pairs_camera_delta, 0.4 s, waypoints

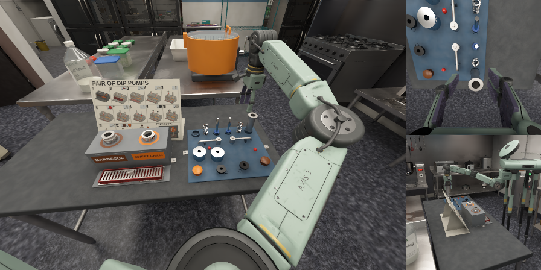R 201 -140 654, -1 73 69, -9 -68 72, 61. Base. Camera 1334, 0 -72 -69

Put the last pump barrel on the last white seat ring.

position x=+48 y=+13 z=+33 rotation rx=+0.3 ry=+0.2 rz=-0.3 | base forward=+0 left=+0 turn_left=+0.0
